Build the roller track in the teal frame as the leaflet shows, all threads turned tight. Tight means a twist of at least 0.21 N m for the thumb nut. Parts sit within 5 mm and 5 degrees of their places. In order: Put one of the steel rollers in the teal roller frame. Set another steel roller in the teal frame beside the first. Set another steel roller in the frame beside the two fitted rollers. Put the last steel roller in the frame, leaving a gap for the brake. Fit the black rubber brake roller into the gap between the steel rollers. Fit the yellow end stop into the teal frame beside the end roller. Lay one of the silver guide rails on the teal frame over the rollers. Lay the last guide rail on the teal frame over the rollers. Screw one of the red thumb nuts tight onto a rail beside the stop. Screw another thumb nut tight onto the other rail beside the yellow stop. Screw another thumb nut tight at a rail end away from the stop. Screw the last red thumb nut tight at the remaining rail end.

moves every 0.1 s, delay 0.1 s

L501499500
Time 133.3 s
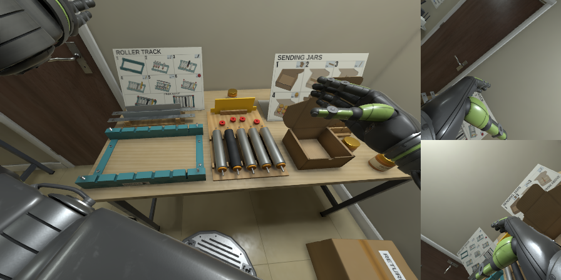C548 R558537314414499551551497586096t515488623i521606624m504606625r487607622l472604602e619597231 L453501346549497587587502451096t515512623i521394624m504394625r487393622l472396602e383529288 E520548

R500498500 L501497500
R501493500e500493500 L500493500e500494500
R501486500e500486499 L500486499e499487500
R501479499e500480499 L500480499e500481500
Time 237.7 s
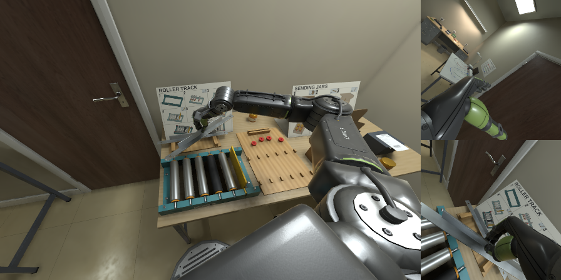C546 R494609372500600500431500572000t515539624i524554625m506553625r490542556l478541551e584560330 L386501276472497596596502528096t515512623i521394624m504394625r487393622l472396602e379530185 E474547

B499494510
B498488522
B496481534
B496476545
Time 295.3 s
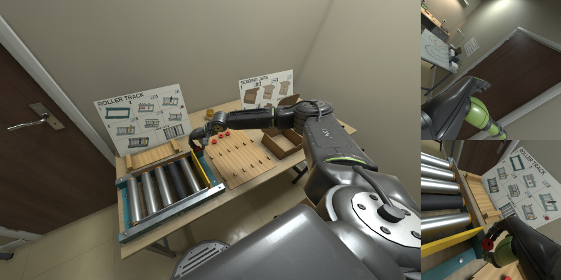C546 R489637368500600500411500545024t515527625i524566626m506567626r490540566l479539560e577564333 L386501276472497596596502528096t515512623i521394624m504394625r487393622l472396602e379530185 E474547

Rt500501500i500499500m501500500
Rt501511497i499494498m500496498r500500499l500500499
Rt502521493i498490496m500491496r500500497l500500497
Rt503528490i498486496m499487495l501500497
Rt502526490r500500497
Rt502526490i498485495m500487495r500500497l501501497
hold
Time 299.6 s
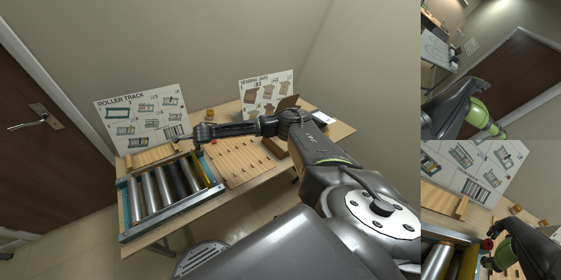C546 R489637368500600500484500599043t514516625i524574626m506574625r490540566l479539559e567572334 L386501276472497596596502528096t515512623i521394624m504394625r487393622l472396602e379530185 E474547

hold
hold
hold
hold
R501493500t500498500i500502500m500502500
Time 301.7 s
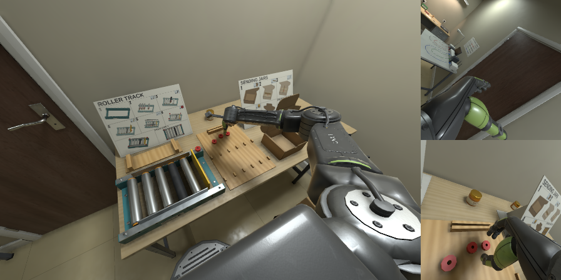C546 R529637403499600505521495598042t515518625i524575626m506576625r490540566l479539559e582569330 L386501276472497596596502528096t515512623i521394624m504394625r487393622l472396602e379530185 E474547

R510501509495503499500
R506500505498502499500
hold
hold
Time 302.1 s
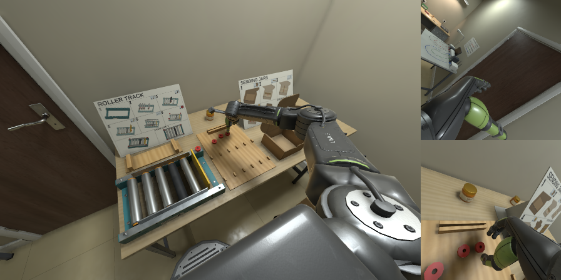C546 R532637406500600500524500597042t515518625i524575626m506576625r490540566l479539559e580569331 L386501276472497596596502528096t515512623i521394624m504394625r487393622l472396602e379530185 E474547

R500499499500500500500
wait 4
R500508500
R499517500
R499520500
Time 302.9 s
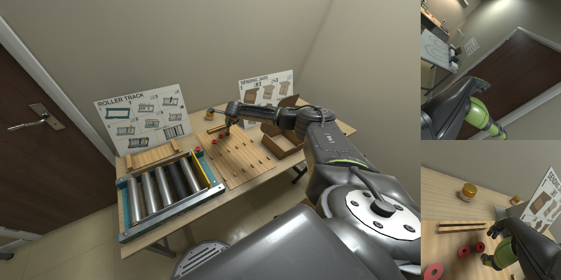C546 R532640406500600500524500597042t515518625i524575626m506576625r490540566l479539559e578570331 L386501276472497596596502528096t515512623i521394624m504394625r487393622l472396602e379530185 E474547

R500518500
R500515499
R500511498
R501505499
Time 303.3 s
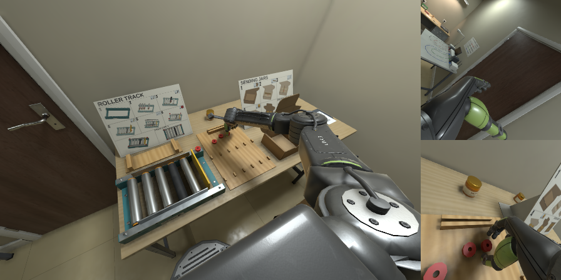C546 R532647406500600500524500597042t515518625i524575626m506576625r490540566l479539559e576574331 L386501276472497596596502528096t515512623i521394624m504394625r487393622l472396602e379530185 E474547

R501501499
hold
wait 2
Rt500506500i500494500m500495500
hold
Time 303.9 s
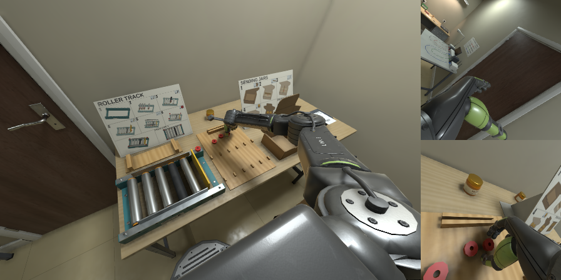C546 R532649406500600500524500597042t515518625i524575626m506576625r490540566l479539559e576574331 L386501276472497596596502528096t515512623i521394624m504394625r487393622l472396602e379530185 E474547

Rt500506500i500494500m500495500
Rt500505500i500494500m500495500
Rt500505500i500494500m500495500
Rt500505500i500494500m500495500
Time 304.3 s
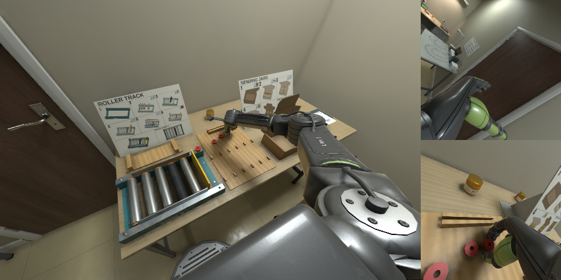C546 R532649406500600500524500597027t515526625i524567626m506569625r490540566l479539559e576574331 L386501276472497596596502528096t515512623i521394624m504394625r487393622l472396602e379530185 E474547

Rt500500499i500499500m500495500
Rt500504499i500497499m500499499
Rt501511497i499495498m500497498r500500499l500500499
Rt502517496i499492498m500495498r500500497l501500497
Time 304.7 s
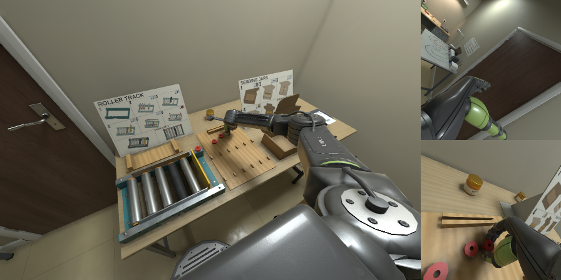C546 R532648406500600500524500597025t515526624i524564626m506566625r490540566l479539559e576574331 L386501276472497596596502528096t515512623i521394624m504394625r487393622l472396602e379530185 E474547

Rm500494498
Rr500500497l501501497
Rm500493497r500500497l501501497
Ri498492497
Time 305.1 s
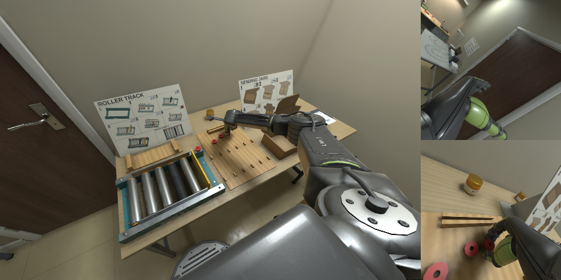C546 R532649406500600500524500597022t515528624i524564626m506566625r490540562l479540556e576574331 L386501276472497596596502528096t515512623i521394624m504394625r487393622l472396602e379530185 E474547

Rr500500497l500500498
R500498499t502515496r500501497l500500498
R500493499t502516496i499492498l500500498
R501485499r500501498l500501498e503491502
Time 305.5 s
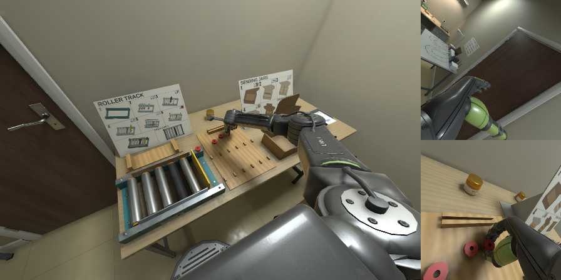C546 R532648406500600500524500597022t515528624i524564625m506566625r490540559l479540553e577574331 L386501276472497596596502528096t515512623i521394624m504394625r487393622l472396602e379530185 E474547

R502476498502498500500e510487500
R503470495505496500500e517486497
R504468490509493500500m500493498r499501499l500501499
R506469487512491500500
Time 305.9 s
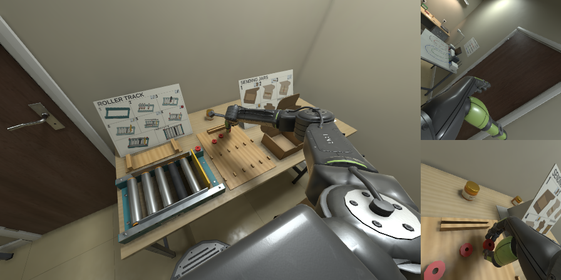C546 R532638405500600505520495598022t515528624i524564626m506566625r490541557l479541552e584568329 L386501276472497596596502528096t515512623i521394624m504394625r487393622l472396602e379530185 E474547

R507469487513489500500
R507469487513489500500r500502499
R506472488512490500500
R505476489511491500500
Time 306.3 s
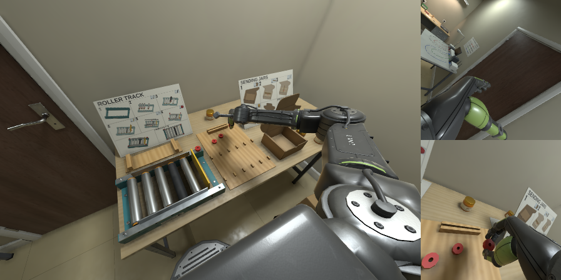C546 R535624401499597525505475597022t515528624i524564626m506566625r490543556l478542551e596564322 L386501276472497596596502528096t515512623i521394624m504394625r487393622l472396602e379530185 E474547

R504480491509493500500
R504484492507495500500
R502490495504497500500
R501496498
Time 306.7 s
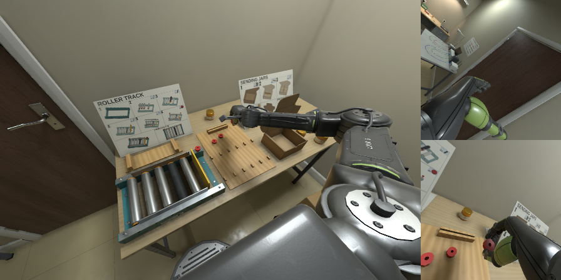C546 R536617398497593537496463593022t515528624i524564626m506566625r490543556l478542551e602562318 L386501276472497596596502528096t515512623i521394624m504394625r487393622l472396602e379529186 E474547

hold
hold
hold
hold
B496504500
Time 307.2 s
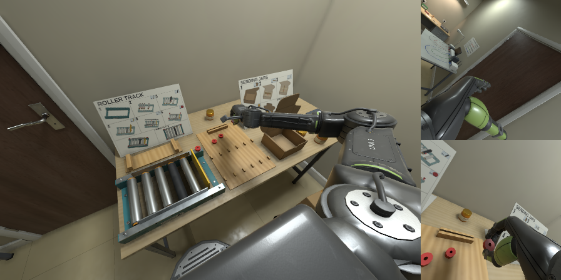C546 R536617398497593537495463593022t515528624i524564626m506566625r490543556l478542551e602562317 L386501276472497596596502528096t515512623i521394624m504394625r487393622l472396602e379529185 E474547

B488511501
B479520501
B472528501
B465535502
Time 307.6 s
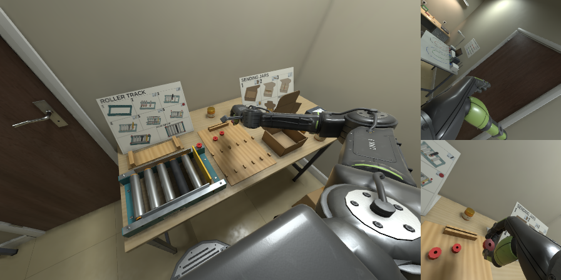C547 R536617396496593536495463593022t515528624i524564626m506566625r490543556l478542551e602562315 L386501275472497596596502528096t515512623i521394624m504394625r487393622l472396602e378530183 E474547

B459539502
B455543502
B454545502
B453546503
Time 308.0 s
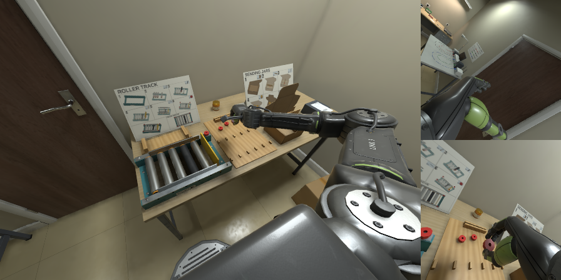C546 R537616398497593537495463593022t515528624i524564626m506566625r490543556l478542551e602562317 L386501276472497596596502528096t515512623i521394624m504394625r487393622l472396602e379530185 E474547

B454545503
B456543502
B460539502
B465533502
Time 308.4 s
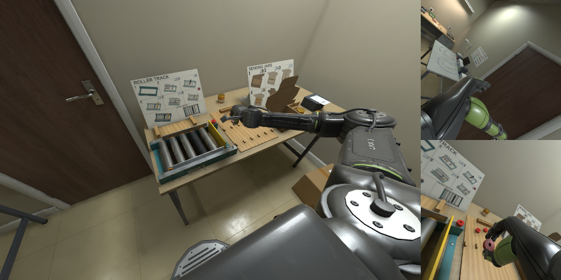C546 R537616398497593537495463593022t515528624i524564626m506566625r490543556l478542551e603562319 L386501276472497596596502528096t515512623i521394624m504394625r487393622l472396602e379529186 E474547

B472527501
B480520501
B488512501
hold
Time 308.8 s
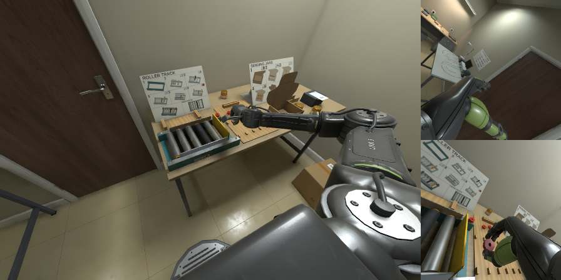C546 R537616399497593537495463593022t515528624i524564626m506566625r490543556l478542551e603562319 L387501277472496596596502528096t515512623i521394624m504394625r487393622l472396602e380529187 E474547

hold
hold
hold
hold
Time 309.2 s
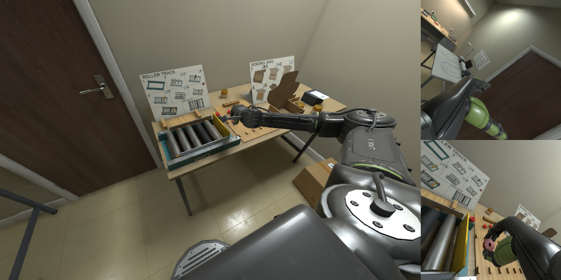C546 R536617398497593537496463593022t515528624i524564626m506566625r490543556l478542551e602562317 L386501276472497596596502528096t515512623i521394624m504394625r487393622l472396602e379529185 E474547

hold
hold
hold
hold
